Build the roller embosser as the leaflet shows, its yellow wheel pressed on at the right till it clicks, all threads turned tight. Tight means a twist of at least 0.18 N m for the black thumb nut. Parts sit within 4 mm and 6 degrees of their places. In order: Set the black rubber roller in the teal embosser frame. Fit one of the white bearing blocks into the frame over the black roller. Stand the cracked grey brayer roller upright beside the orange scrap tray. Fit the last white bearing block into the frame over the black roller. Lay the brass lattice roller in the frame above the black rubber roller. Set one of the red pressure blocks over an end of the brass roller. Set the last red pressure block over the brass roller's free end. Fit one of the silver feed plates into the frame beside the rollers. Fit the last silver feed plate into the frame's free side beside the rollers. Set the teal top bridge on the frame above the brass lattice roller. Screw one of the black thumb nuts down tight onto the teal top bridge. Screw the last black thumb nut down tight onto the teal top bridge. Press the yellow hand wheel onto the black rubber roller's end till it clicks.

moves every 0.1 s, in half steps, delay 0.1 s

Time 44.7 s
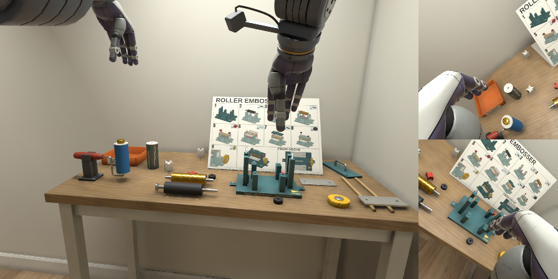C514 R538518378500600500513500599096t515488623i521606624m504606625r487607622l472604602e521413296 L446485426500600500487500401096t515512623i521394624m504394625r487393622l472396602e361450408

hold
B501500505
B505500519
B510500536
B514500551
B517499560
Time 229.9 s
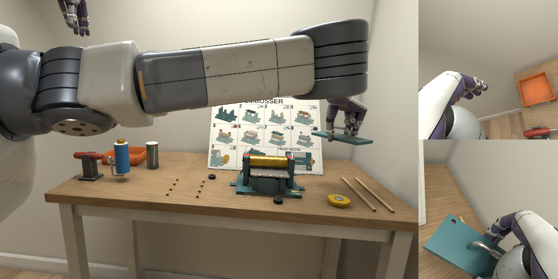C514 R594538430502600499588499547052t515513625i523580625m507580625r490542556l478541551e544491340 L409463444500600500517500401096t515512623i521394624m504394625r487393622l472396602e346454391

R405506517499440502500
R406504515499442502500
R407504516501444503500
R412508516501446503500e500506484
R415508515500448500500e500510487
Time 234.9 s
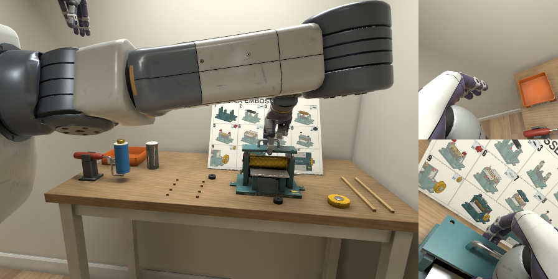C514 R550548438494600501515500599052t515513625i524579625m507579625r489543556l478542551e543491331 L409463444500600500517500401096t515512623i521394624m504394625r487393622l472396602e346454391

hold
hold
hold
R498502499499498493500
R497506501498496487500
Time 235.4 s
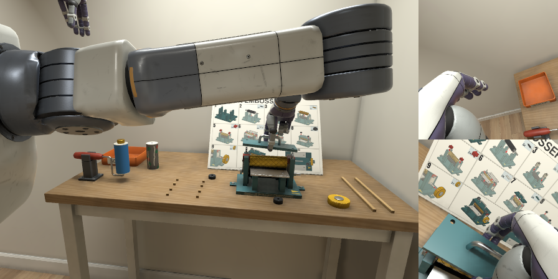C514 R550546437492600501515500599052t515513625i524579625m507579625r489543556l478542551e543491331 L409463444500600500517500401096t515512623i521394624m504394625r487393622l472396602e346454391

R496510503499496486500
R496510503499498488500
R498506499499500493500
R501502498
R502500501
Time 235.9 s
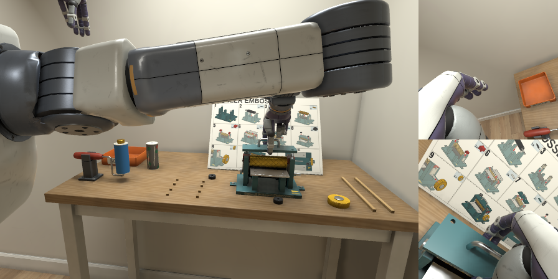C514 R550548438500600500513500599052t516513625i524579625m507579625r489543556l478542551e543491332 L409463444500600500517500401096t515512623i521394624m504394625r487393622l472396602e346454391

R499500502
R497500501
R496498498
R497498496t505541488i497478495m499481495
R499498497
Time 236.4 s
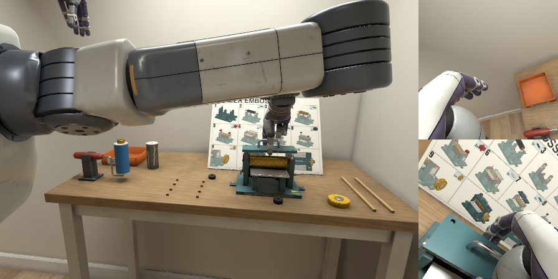C514 R550549438500600500513500599052t516513625i524579625m507579625r489543556l478542551e543491332 L409463444500600500517500401096t515512623i521394624m504394625r487393622l472396602e346454391

R501500498
R502500501
R502502501
R499502502
R499502502500498500500
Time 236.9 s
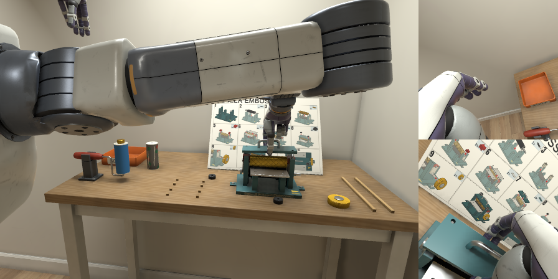C514 R550549438500600500513500599052t517512625i523579625m507579625r489543556l478542551e543491332 L409463444500600500517500401096t515512623i521394624m504394625r487393622l472396602e346454391

hold
R500502500t502541488
R499502497500504500500
hold
R500500500501500503500
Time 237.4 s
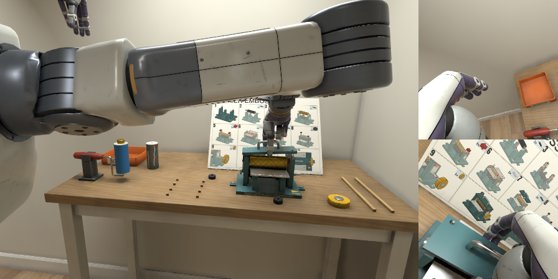C514 R550550438500600500514500599052t515513625i523579625m507579625r489543556l478542551e543490332 L409463444500600500517500401096t515512623i521394624m504394625r487393622l472396602e346454391

R502502501
R502506501501500503500
R500502500501500503500
hold
hold
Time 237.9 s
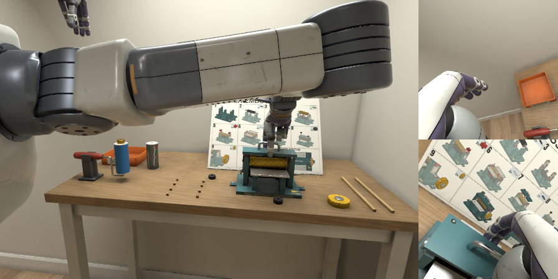C514 R550551438498600501513500599052t515513625i523579625m507579625r489543556l478542551e543491332 L409463444500600500517500401096t515512623i521394624m504394625r487393622l472396602e346454391

hold
R500504500
R500510500
R500512500
R500510500
hold
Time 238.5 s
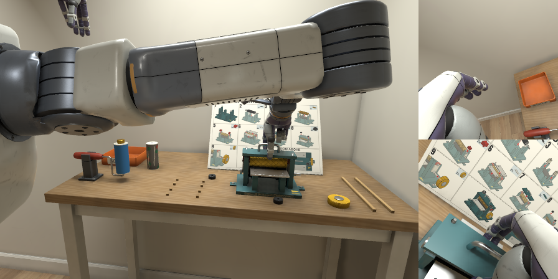C514 R550553438498600501513500599052t515513625i523579625m507579625r489543556l478542551e543491332 L409463444500600500517500401096t515512623i521394624m504394625r487393622l472396602e346454391

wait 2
R500502500t502532493i499483497m499485497
Rt500511499i500494499m500495499
Rt500499500i500501500m500501500
Rt500497500i500503500m500503500
Rt500496500i500505500m500505500
Rt500490499i500511500m500511500r500498503l501498502
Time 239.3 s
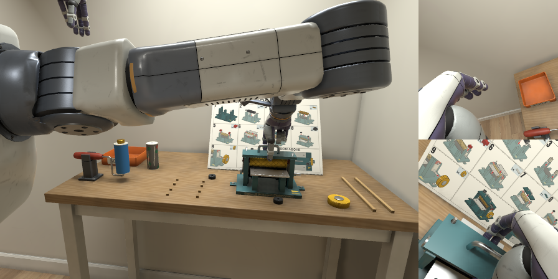C514 R550553438498600501513500599058t515510625i524582625m507582625r489543556l478542551e543491333 L409463444500600500517500401096t515512623i521394624m504394625r487393622l472396602e346454391

Rt500493500i500507500m500507500r500499503l500499503
Rt500498500i500502500m500502500r500498506l501498505
Rt500502500r500499504l500499503
Rr500500502
Rr500500502l501500502
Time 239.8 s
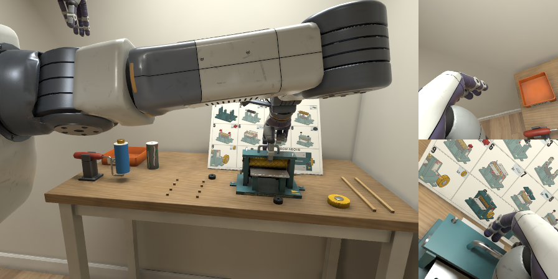C514 R550553438498600501513500599069t515505624i524589625m507589625r490541562l478539557e543491333 L409463444500600500517500401096t515512623i521394624m504394625r487393622l472396602e346454391

Rt500501500l501500502
Rr500500502
Rr500500502l500500502
R500486500t500512500i500488500m500488500r500499502
R498460499t500513500
R478450506500490500500t500512500i500489500m500488500
R444460520500472500500i500497500m499496499
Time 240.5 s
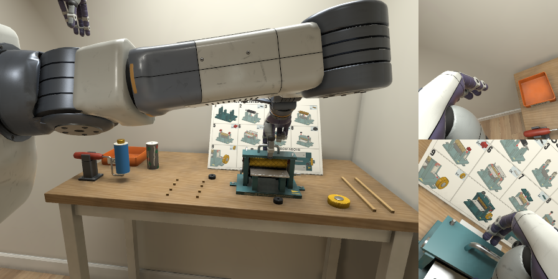C514 R549548438498600501512500599048t515515624i524578626m507578626r490540566l478539560e543491332 L409463444500600500517500401096t515512623i521394624m504394625r487393622l472396602e346454391

R415482531498458499500t500507499i500496499m499496499r500500498l501500498
R402502538499450497500t500502500i500498500m500498500r501500500l501500500
R397518540501446498500t501509498i499493499m500494499r500500499l501500499
R395530539500446500500t500499500i500501500m500501500r500500501l500500501
R403544536500450500500i500501500m500501500
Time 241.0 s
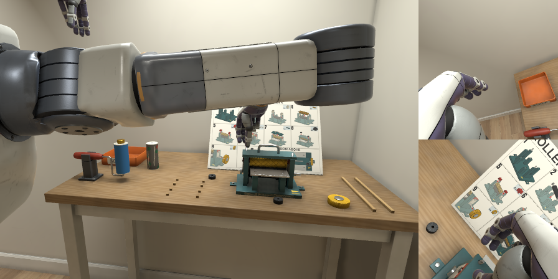C514 R526547446500600500472500596031t516525623i523571625m506571624r490540565l479539559e544496344 L409463444500600500517500401096t515512623i521394624m504394625r487393622l472396602e346454391

R409556533500454500500t499495501
R427570526500462500500
R446582521500472500500
R467580511502484501500
R484568505502492501500
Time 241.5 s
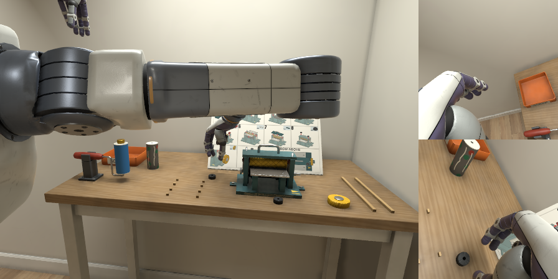C514 R508562453500600499442500582038t515521624i524573625m506573625r490540566l479539559e543502357 L409463444500600500517500401096t515512623i521394624m504394625r487393622l472396602e346454391

R496544500
R500518500
R500504500
hold
hold
R502514501
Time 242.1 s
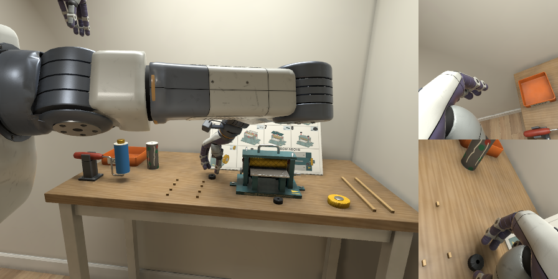C514 R506572454500600500439500579038t515520624i524573625m506573625r490540566l479539559e542504359 L409463444500600500517500401096t515512623i521394624m504394625r487393622l472396602e346454391

R502526501
R500532500
R500526500
R500516500499500497500
hold
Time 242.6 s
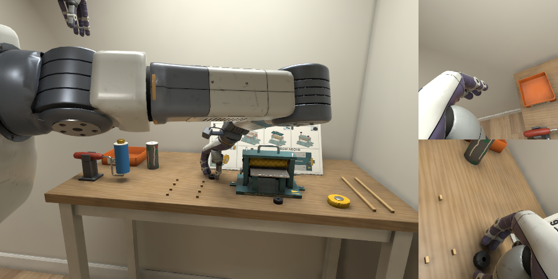C514 R506578454500600500439500579038t515520624i524573625m506573625r490540566l479539559e542506361 L409463444500600500517500401096t515512623i521394624m504394625r487393622l472396602e346454391

R500500500500500500500
hold
hold
Rt500505500i500496500m500496500
hold
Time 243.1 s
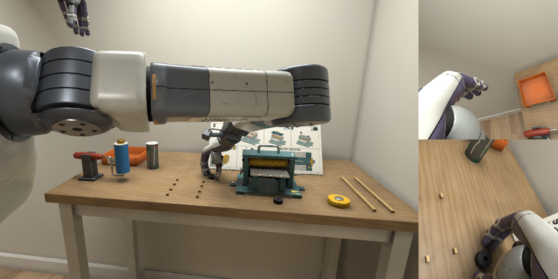C514 R506578454500600500439500579038t515520624i524573625m506573625r490540566l479539559e542506361 L409463444500600500517500401096t515512623i521394624m504394625r487393622l472396602e346454391

Rt500505500i500496500m500496500
Rt500504500i500496500m500496500
Rt500504500i500496500m500496500
Rt500504500i500496500m500496500
Rt500504500i500496500m500496500
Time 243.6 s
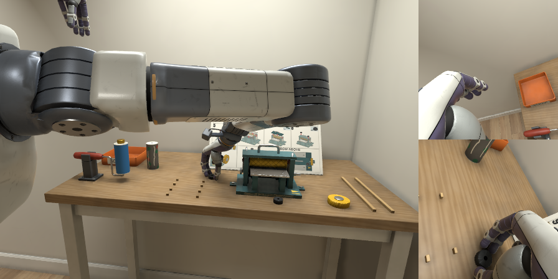C514 R506578454500600500439500579024t515527624i524566625m506566625r490540566l479539559e542506361 L409463444500600500517500401096t515512623i521394624m504394625r487393622l472396602e346454391

Rt500504500i500496500m500496500
Rt500499500i500496500m500496500
Rt500504499i500499500m500499500
Rt501511497i499497499m500497499r500501498l500500498
Rt502518495i499495498m500495497r500500497l501500497
R503490499500498500500t501518495i499493498m500494497r500500497
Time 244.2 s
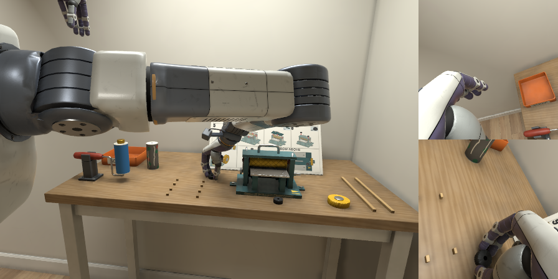C514 R506578454500600500439500579019t515530624i523563625m506563625r490541565l478539558e542506361 L409463444500600500517500401096t515512623i521394624m504394625r487393622l472396602e346454391

R506468497500494500500i499491497m500492497r500500497l501501497
R519444494500484500500r500500497
R533426489500472500500r500500497l500500498
R547416484500460500500r500500497l500500498
R552412483500454500500
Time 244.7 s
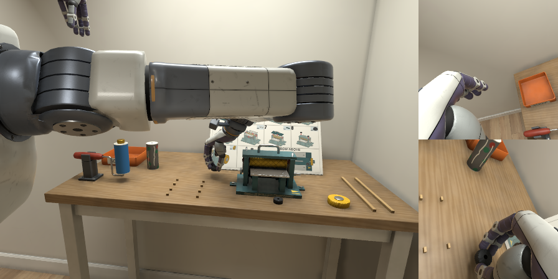C514 R511565452501600500428500570017t515531624i524563625m507563625r490540560l479540554e543503358 L409463444500600500517500401096t515512623i521394624m504394625r487393622l472396602e346454391

R555412482499452502500t502516495r500501497l500501498
R560414482497450501500
R561432480498448499500
R563454480498446499500r499501499l500501499
R555484482498452499500
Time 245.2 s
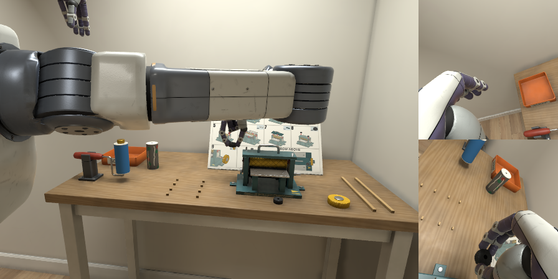C514 R526545447500600501405500531017t515531624i524563625m507562625r490541557l478541552e541504364 L409463444500600500517500401096t515512623i521394624m504394625r487393622l472396602e346454391

R538508489497466501500
R522518494497480501500r500502499e496502520
R508512498498492499500
hold
hold
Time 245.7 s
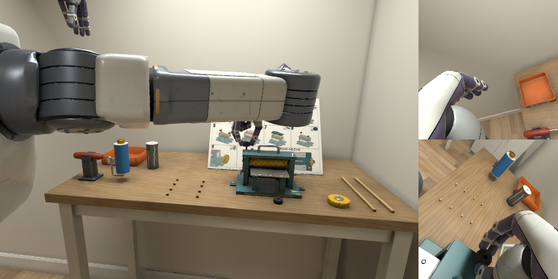C514 R533546445500600500400500510017t515531624i524563625m507562625r490543556l478542551e540505369 L409463444500600500517500401096t515512623i521394624m504394625r487393622l472396602e346454391

hold
R502506501497500501500
R504510502
R504508502
R501504503
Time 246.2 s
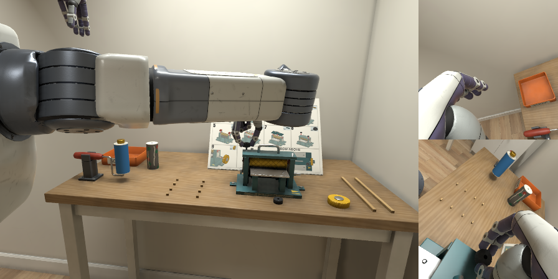C514 R534547445499600499401499510017t515531624i524563625m507562625r490543556l478542551e539506370 L409463444500600500517500401096t515512623i521394624m504394625r487393622l472396602e346454391

hold
hold
R498500499
R499502497
hold
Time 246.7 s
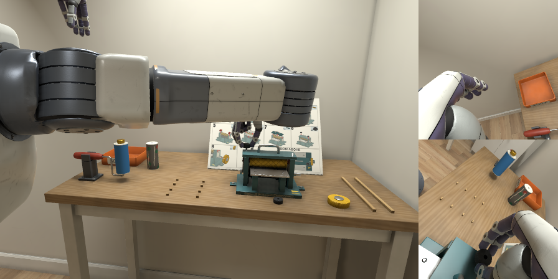C514 R533547445499600499401500510017t515531624i524563625m507562625r490543556l478542551e539506370 L409463444500600500517500401096t515512623i521394624m504394625r487393622l472396602e346454391

hold
R500502500
hold
R500502500
hold
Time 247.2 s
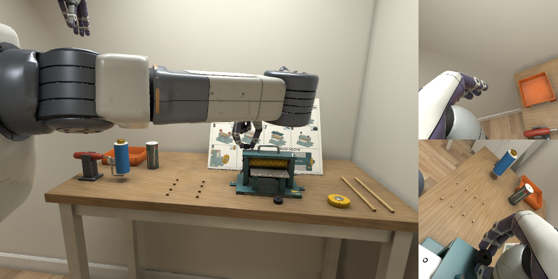C514 R533548445500600499401500510017t515531624i524563625m507562625r490543556l478542551e539506369 L409463444500600500517500401096t515512623i521394624m504394625r487393622l472396602e346454391

hold
R500504500
R500508500499506502500
R500506500500534500500
R500502500500564500500
R501502498500582500500
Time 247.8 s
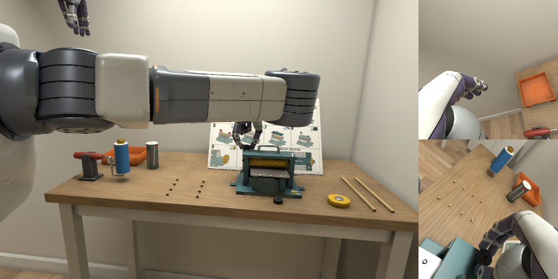C514 R534549445499600499403500526017t515530624i524563625m507562625r490543556l478542551e541504363 L409463444500600500517500401096t515512623i521394624m504394625r487393622l472396602e346454391

R501504498502586501500
R498504499502584501500e512470418
R498502499500586500500
R498502499500586500500
R498502499502580501500
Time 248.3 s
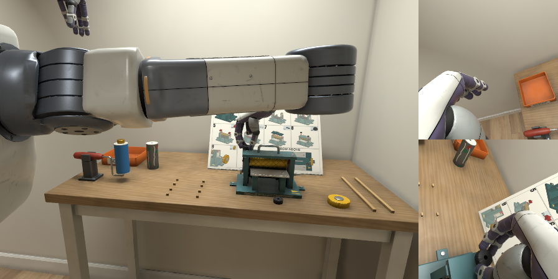C514 R534549445499600499447500585017t515530624i524563625m507562625r490543556l478542551e544496344 L409463444500600500517500401096t515512623i521394624m504394625r487393622l472396602e346454391

R498502499502550501500
R500502500502520501500
hold
Rt504517495m499492496
hold
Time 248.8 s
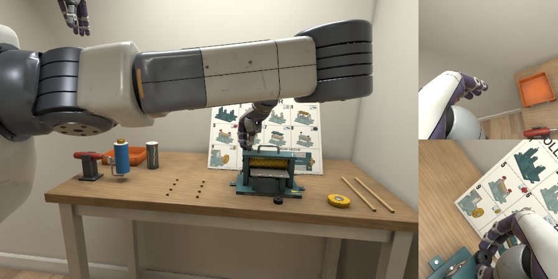C514 R533549445498600501475499597017t514531624i524563625m507562625r490543556l478542551e544493340 L409463444500600500517500401096t515512623i521394624m504394625r487393622l472396602e346454391

R499502502499500497500t502508498i499496499m500496498
R496500503497500496500t499500500i500499500m501500501
R497500501497500496500t499498500i500502500m501503501
R497500496t499497500i500504500m500505500
R497500494t500491500i500511500m500512500r500499502l500499501
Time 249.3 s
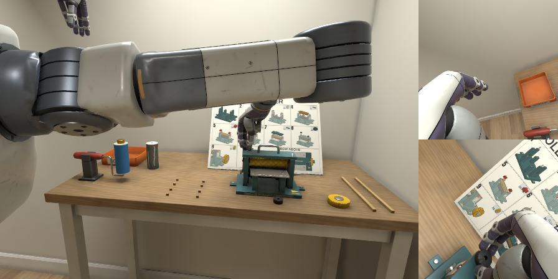C514 R533549445500600500475501597022t514528624i524564625m507564625r490543556l478542551e544493341 L409463444500600500517500401096t515512623i521394624m504394625r487393622l472396602e346454391

R498500492t501482500i500518500m500521499r500496504l500500503
R508500493t501486500i500514500m500516500r500499505l500499504
R528500495m500507500r500499503
R539500491r500501504l501498504
R536500483
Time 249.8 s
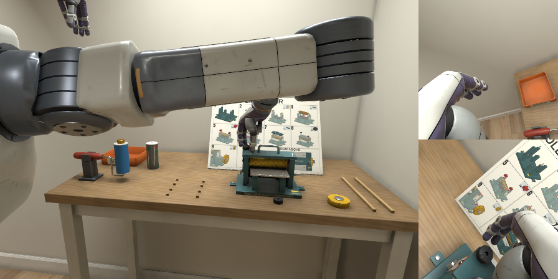C514 R535549443501600500475500597056t515512625i524582625m507584625r490541561l478541555e544493339 L409463444500600500517500401096t515512623i521394624m504394625r487393622l472396602e346454391

R528500474r500501503l501499503
R518498467r500500502
R506500464l500500502
R491500466i500496500r500499501l500500501
R473500470i501496500r500499501
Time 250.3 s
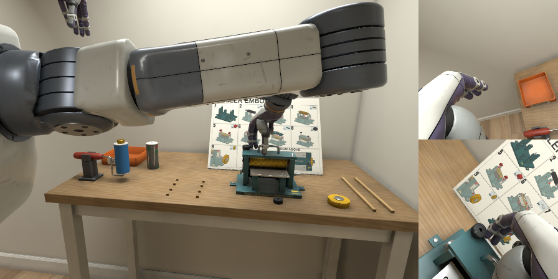C514 R542549437501600500475500597058t515511624i523585625m507583625r490541565l479539559e543490333 L409463444500600500517500401096t515512623i521394624m504394625r487393622l472396602e346454391

R446500473i502494500e495492475
R434500487i504498501
R445500505i502502501
R464504521i500502500
R480506532m501507502
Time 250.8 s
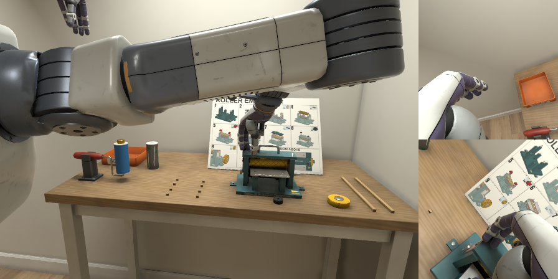C514 R532548432501600500476500597053t515511624i524580626m506577624r490540566l478539560e542488328 L409462443500600500517500401096t515512623i521394624m504394625r487393622l472396602e346454390

R494506536m500508502
R508504532m500508501
R526502528m499506500
R547500523
R553500511m499498500
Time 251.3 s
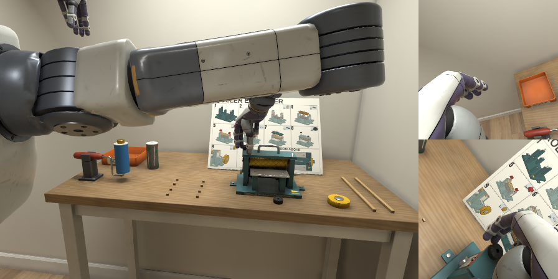C514 R533549440500600499475501597058t515511625i524582625m507586626r490540566l478539560e544491337 L409463444500600500517500401096t515512623i521394624m504394625r487393622l472396602e346454390

R543500496m500496500
R530500482
R517500473
R504500468i500496500
R492500468i500495500
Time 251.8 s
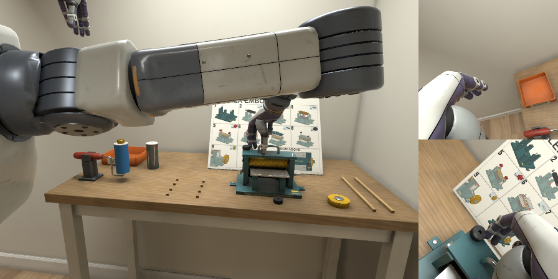C514 R542549437501600500475500597059t515511624i523586625m506583626r490540566l478539560e543490333 L409463444500600500517500401096t515512623i521394624m504394625r487393622l472396602e346454391

R470500470i501494500
R444500477i502495500
R438502489
R447502506i501502500
R463504519i500503500m502507501
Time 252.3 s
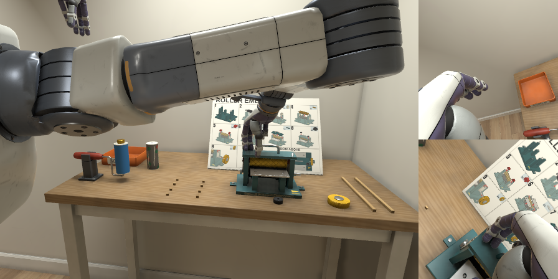C514 R533548432501600500476500597052t515511624i524579625m505576624r490540566l478539560e542487329 L409462443500600500517500401096t515512623i521394624m504394625r487393622l472396602e346454390

R478506532m501509501
R494506536i500502500m501509501
R509504534m500509501
R512502525
Rm499501500
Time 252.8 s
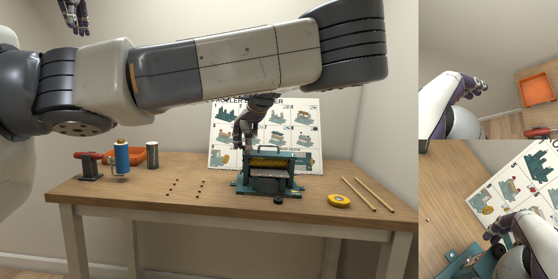C514 R531549439500600500475500597058t515511625i524582625m507586625r490540566l478539560e543490336 L409463444500600500517500401096t515512623i521394624m504394625r487393622l472396602e346454391

Rm499497500
R498498499
Rm500497500
R505500503
R527500508
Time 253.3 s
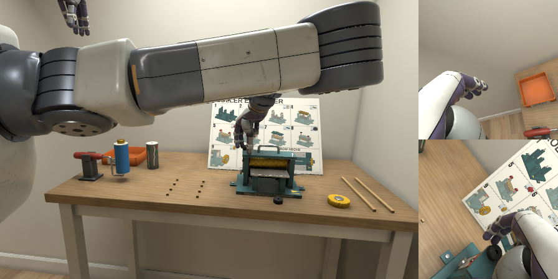C514 R531549440501600500475500597057t515511624i524582625m506584626r490540566l478539560e543490336 L409463444500600500517500401096t515512623i521394624m504394625r487393622l472396602e346454390

R551498511
R551498502
R538500489502500501500
R521500477
R510498469i500496500
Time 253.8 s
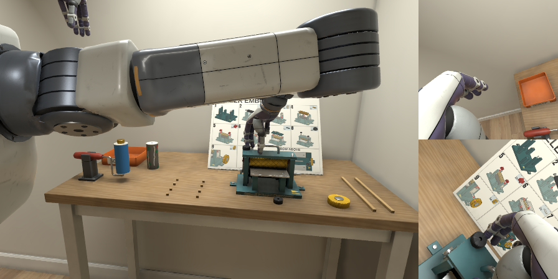C514 R541549440500600500475500597058t515511624i524585625m506583625r490540566l478539560e543491335 L409463444500600500517500401096t515512623i521394624m504394625r487393622l472396602e346454391

R497498469
R482500470i500494501
R458500473i501494501
R438500480i502497500
R443500496i503501500
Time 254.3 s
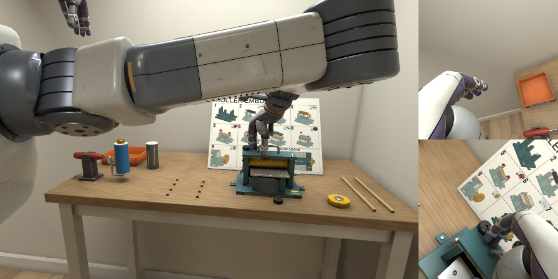C514 R539549433500600501476499597055t515511624i522578626m506583625r490540566l478539560e542488329 L410463444500600500517500401096t515512623i521394624m504394625r487393622l472396602e346454391

R457504513i501502500
R472506526i500503500m501506501
R485506533m501508501
R502504535
R517502532m500508501
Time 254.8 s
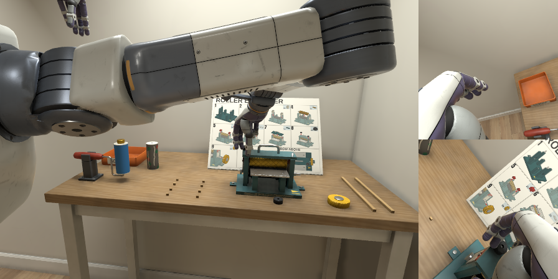C514 R529549436500600501475500597055t515511625i524582626m507581625r490540566l478539560e543488334 L409463444500600500517500401096t515512623i521394624m504394625r487393622l472396602e346454390

R539502525
R552500517m499500500
R550500504m499497500
R537500490m500496500
R521500477
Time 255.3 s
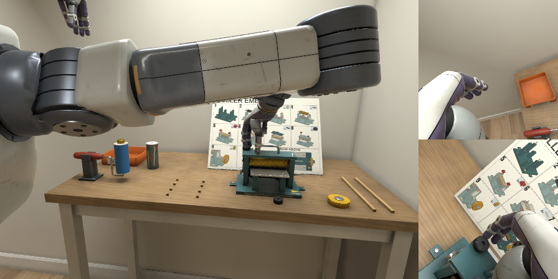C514 R539549441500600500475500597058t515511624i524584626m506584626r490540566l478539560e543491336 L409463444500600500517500401096t515512623i521394624m504394625r487393622l472396602e346454391

R510500469
R497500467i500496500
R483500468e496494473
R457500475i502494500
R439500483
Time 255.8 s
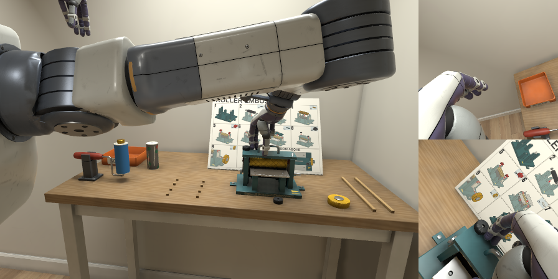C514 R541549434500600501476499597056t515511624i522581625m507582626r490540566l478539560e543488331 L410463444500600500517500401096t515512623i521394624m504394625r487393622l472396602e346454391

R443502496
R455502512i500502500
R472504526i500503500m501507501
R486506534m501508501
R503506533m500509501
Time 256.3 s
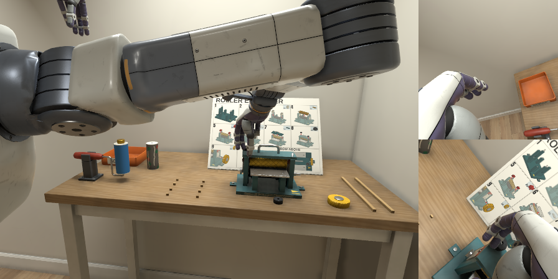C514 R529549435500600501475499597054t515511625i524582625m507578625r490540566l478539560e543488332 L409463444500600500517500401096t515512623i521394624m504394625r487393622l472396602e346454391

R515504531m500508501
R539500525m499505500
R551500519m499499500
R550498504m499496500
R535500489m500496500
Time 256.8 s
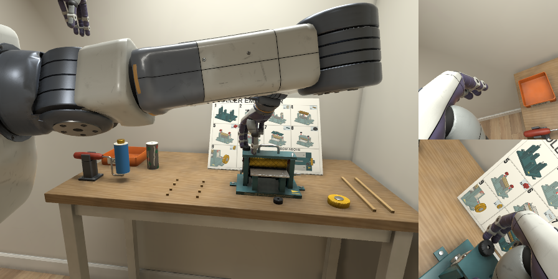C514 R536549441500600500475500597059t515511624i524583625m506586625r490540566l478539560e543491337 L409463444500600500517500401096t515512623i521394624m504394625r487393622l472396602e346454391

R521500477i499498500
R512500470i499496500
R497500467i500495500
R483500468
R458500473i502494500
